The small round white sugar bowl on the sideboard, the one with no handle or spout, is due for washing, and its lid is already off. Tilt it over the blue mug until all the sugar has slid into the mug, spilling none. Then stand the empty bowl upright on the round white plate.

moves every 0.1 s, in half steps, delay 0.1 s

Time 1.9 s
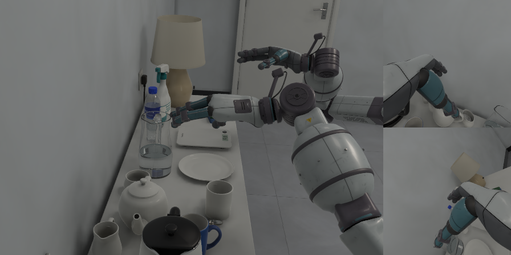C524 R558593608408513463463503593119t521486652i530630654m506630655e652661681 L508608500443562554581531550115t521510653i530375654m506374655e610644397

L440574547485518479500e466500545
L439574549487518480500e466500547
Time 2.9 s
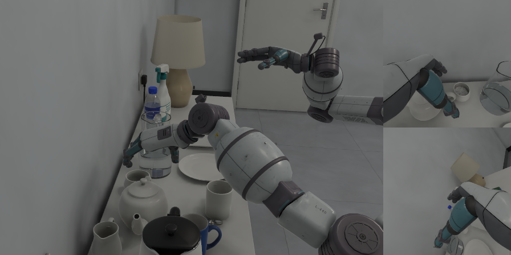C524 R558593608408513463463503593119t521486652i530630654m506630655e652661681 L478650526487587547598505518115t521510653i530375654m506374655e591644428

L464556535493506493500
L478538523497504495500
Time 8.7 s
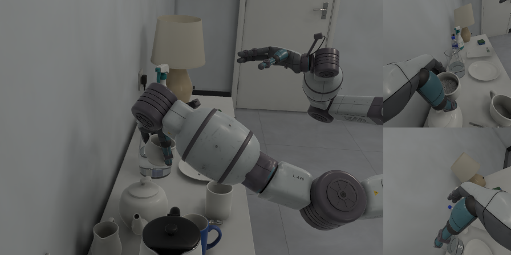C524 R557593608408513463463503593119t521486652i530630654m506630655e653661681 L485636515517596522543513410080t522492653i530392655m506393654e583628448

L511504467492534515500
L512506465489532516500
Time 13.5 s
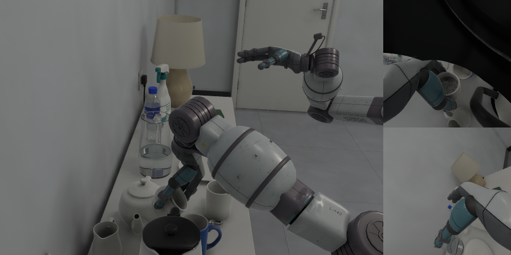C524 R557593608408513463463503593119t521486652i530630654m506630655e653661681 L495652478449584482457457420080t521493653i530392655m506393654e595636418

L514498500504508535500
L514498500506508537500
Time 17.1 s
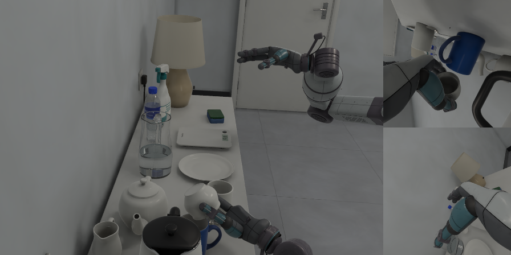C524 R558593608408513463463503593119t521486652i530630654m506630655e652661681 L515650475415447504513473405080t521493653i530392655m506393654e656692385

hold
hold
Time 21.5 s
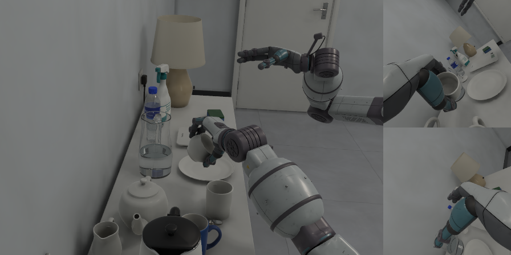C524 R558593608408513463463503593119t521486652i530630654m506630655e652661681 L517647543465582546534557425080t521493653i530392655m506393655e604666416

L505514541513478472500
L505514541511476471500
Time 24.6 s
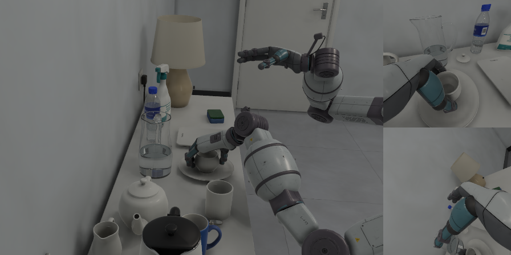C524 R558593608408513463463503593119t521486652i530630654m506630655e652661681 L524680583498590544600500505084t522495653i530389655m506391655e595682466

Lt500505500i500496500m500495500
Lt499509500i499491500m500492500
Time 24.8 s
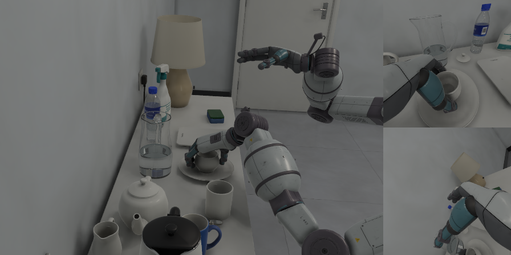C524 R558593608408513463463503593119t521486652i530630654m506630655e652661681 L524680583498590544600500505085t522495653i530389655m506390655e595682466

Lt499506500
Lt500502500i500498500
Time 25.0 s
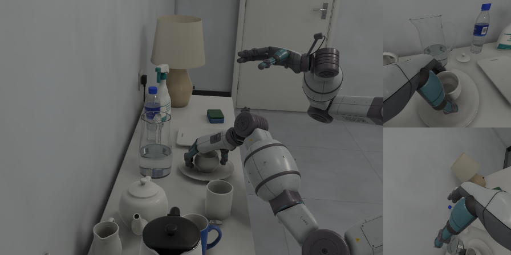C524 R558593608408513463463503593119t521486652i530630654m506630655e652661681 L524680583498590544600500505098t522502653i530382655m506385655e595682466

L500496500t500501500i500499500m500497500
L500492498t500504500i500496500m500494500
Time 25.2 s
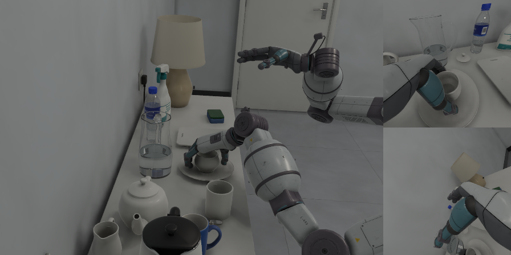C524 R558593608408513463463503593119t521486652i530630654m506630655e652661681 L524680583498590544600500505100t522502653i530381655m506383655e595682466

L499482492t500507500i500496501m500492500
L500472486t500507500i500494500m500493500
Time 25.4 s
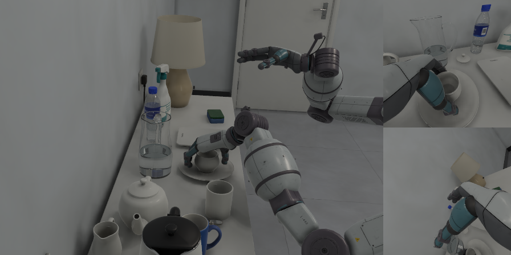C524 R558593608408513463463503593119t521486652i530630654m506630655e652661681 L524679583498590544600500505107t521505653i530378655m506379655e595681466

L502458478
L505446472e487472482
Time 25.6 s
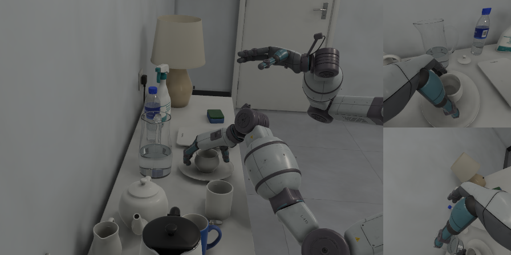C524 R558593608408513463463503593119t521486652i530630654m506630655e652661681 L524675581498590544600500505116t521511653i530374655m506374655e595680465

L507434467e485466477
L515426460e488466476
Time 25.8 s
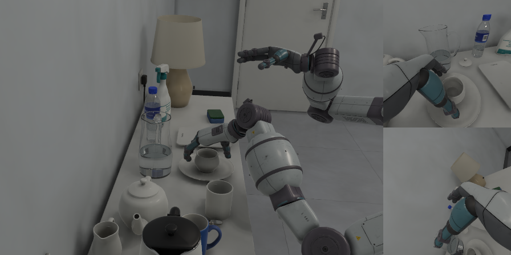C524 R558593608408513463463503593119t521486652i530630654m506630655e652661681 L524669578497590544600500505117t521511653i530373654m506374655e593678463

L525422456e490468474
L536426453e490472472
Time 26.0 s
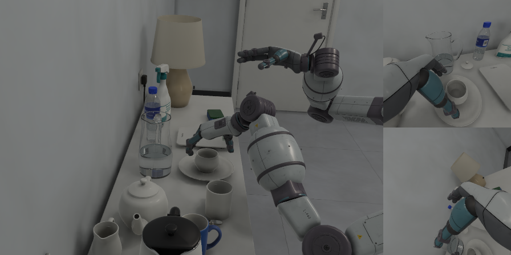C524 R558593608408513463463503593119t521486652i530630654m506630655e652661681 L526661573497590544600500505117t521511653i530373654m506374655e592674460

L544436456e494478473
L547446459e496482475
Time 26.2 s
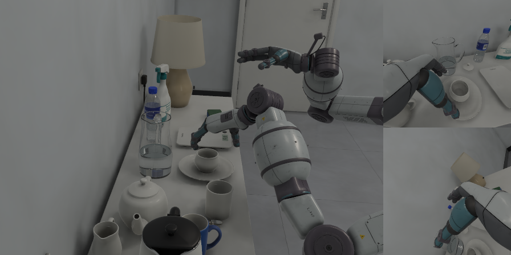C524 R558593608408513463463503593119t521486652i530630654m506630655e653661681 L530653568497590544600501505117t521511653i530373654m506374655e591671457

L542458466e497486479
L532476479e498492486
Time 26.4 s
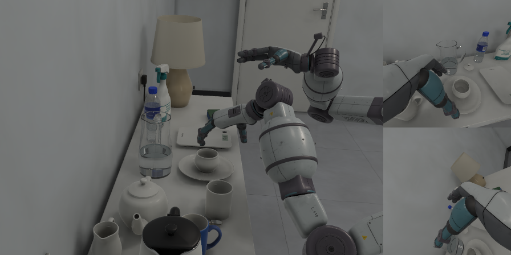C524 R558593608408513463463503593119t521486652i530630654m506630655e652661681 L535647564497590544600501505117t521511653i530373655m506374655e591670454

L518488491
L507496497
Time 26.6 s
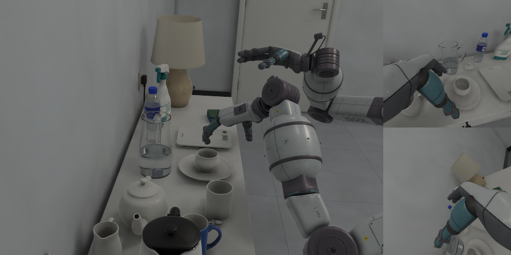C524 R558593608408513463463503593119t521486652i530630654m506630655e652661681 L538645562497590544600501505117t521511653i530373655m506374655e591669452

hold
L500500500
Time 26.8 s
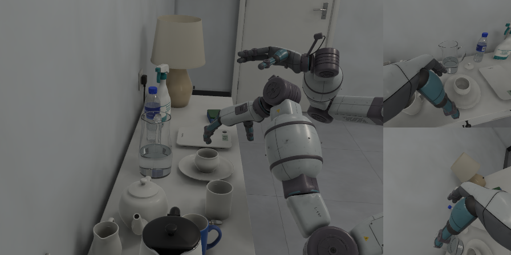C524 R558593608408513463463503593119t521486652i530630654m506630655e652661681 L539645562497590544600500505117t521511653i530373655m506374655e591669452

hold
hold
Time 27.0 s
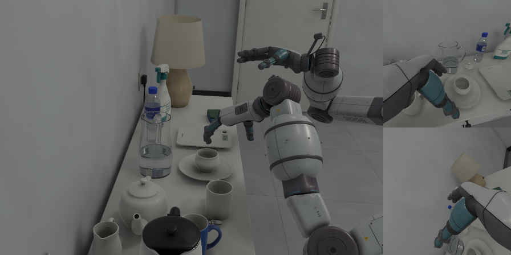C524 R558593608408513463463503593119t521486652i530630654m506630655e652661681 L539645562498590544600500505117t521511653i530373655m506374655e591668452

hold
hold
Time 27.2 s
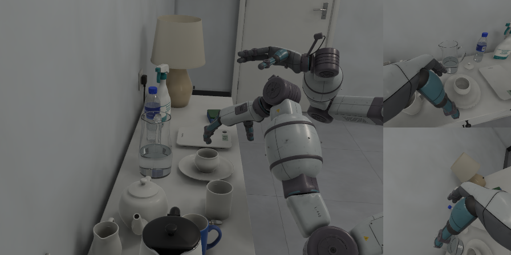C524 R558593608408513463463503593119t521486652i530630654m506630655e652661681 L539645562498590544600500505117t521511653i530373655m506374655e591668452

hold
hold
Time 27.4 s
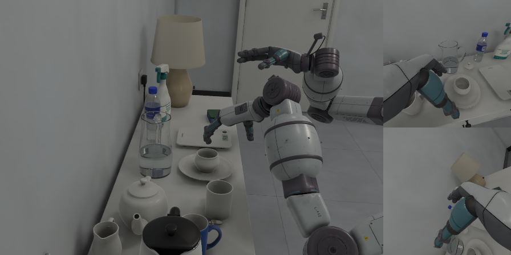C524 R558593608408513463463503593119t521486652i530630654m506630655e652661681 L539645562498590544600500505117t521511653i530373655m506374655e591668452

done
